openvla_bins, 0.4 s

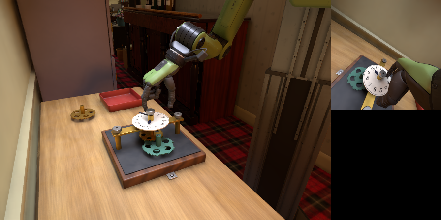R -22 -13 677, -1 90 45, -94 15 -32, 41, tips 15 8 125, 15 85 125, 7 43 74, -10 40 66. Base. Camera 430, 1 -90 -44

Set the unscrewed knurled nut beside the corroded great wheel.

124 135 115 128 122 125 109 128 128 128 128 128 128 128 128 128 128 128 128 128 128 128
